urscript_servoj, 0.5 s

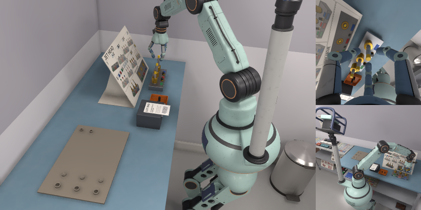R joints 52 38 80 7 58 124, 351 -464 129, 1 -1 -100, -100 0 -1, 44, tips 0 -30 146, 26 15 146, -26 15 146. Torso joints 282. Base. Camera 209 908 807, 7 -80 -60, -99 -13 6
servoj([0.9158, 0.6570, 1.3882, 0.1285, 1.0077, 2.1583])
rq_move(176)
set_thumb([0.000, -0.030, 0.146])
set_index([0.026, 0.015, 0.146])
set_middle([-0.026, 0.015, 0.146])
set_torso([0.282])
set_base([0.000, 0.000, 0.0000])

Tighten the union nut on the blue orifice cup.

servoj([0.9243, 0.5393, 1.4386, 0.1237, 1.0846, 2.1077])
rq_move(130)
set_thumb([0.000, -0.043, 0.146])
set_index([0.037, 0.021, 0.146])
set_middle([-0.038, 0.021, 0.146])
